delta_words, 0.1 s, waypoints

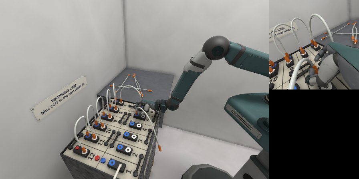R 3 568 620, -81 49 -32, -37 0 93, 15, tips 17 26 107, 17 69 107, 7 44 74. Base. Camera 1479, 0 54 84, 100 1 0

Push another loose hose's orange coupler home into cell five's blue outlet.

R right 1 near 1 tipaway 0 open 1t499500499i500500500m500501499 B500500500
